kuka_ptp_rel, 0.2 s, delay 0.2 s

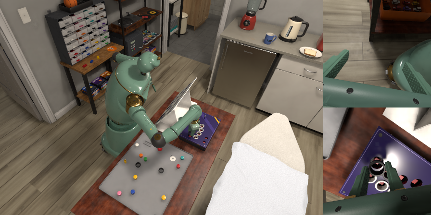R joints 106 57 -68 106 -140 134 -21, 567 -305 805, 0 -1 -100, -33 94 -1, 33. L joints -63 28 31 129 109 -39 -78, 209 352 558, 49 -42 -77, -65 -76 0, 110. Torso joints 81. Base. Camera 403 -1207 1930, -4 71 -71, 100 8 3

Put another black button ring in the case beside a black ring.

R: PTP_REL {A1 -0.83, A2 -0.01, A3 0.11, A4 0.01, A5 -0.07, A6 -0.79, A7 0.39}
R: GRIP(0.0)
